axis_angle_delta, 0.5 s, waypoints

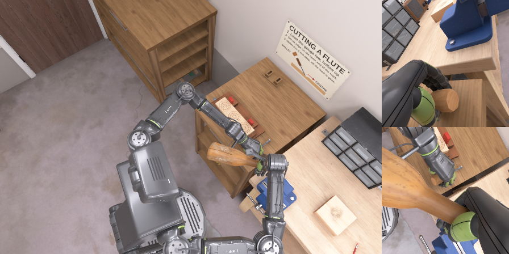R 478 -47 1072, -37 -22 -90, 65 63 -42, 0, tips 13 52 118, 20 40 121, 5 35 118, -11 44 118, -27 47 108. L 546 69 889, 6 -15 -99, -70 70 -15, 23, tips -15 -27 117, 22 -61 123, 5 -69 126, -9 -77 122, -26 -72 109. Base. Camera 107 -254 2278, 14 39 -91, 93 -37 -2

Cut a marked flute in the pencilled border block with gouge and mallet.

right position: 0.0 0.1 0.2; rotation: 0.77 0.63 0.00 1.4; thumb: 0.5 2.6 -1.6; index: -0.3 -2.1 -1.4; middle: -0.1 0.0 0.0; ring: 0.0 0.0 0.0; little: 0.1 0.0 0.0
left position: 0.0 -0.1 -1.5; rotation: 0.74 -0.67 0.02 0.1; gripper: 0.8; thumb: 1.9 -3.4 -0.9; index: -0.2 1.3 -0.6; middle: -0.1 1.2 -0.5; ring: -0.1 0.4 0.0; little: 0.0 0.3 0.0
base: 0.0 0.0 0.0
